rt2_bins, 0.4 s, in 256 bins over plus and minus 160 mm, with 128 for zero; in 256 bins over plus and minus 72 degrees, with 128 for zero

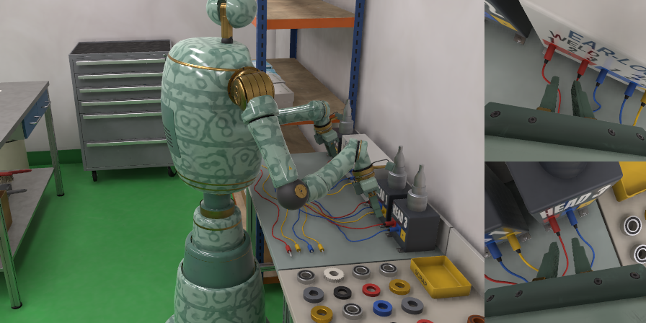R 426 -365 95, 26 -33 -91, -38 -90 22, 22. L 521 112 95, 37 0 -93, 0 -100 0, 22. Base. Camera -472 -1634 908, 30 87 -39, 94 -33 0

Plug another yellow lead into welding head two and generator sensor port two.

0 99 129 132 132 126 100 203 105 159 132 128 128 156 204 128 128 128
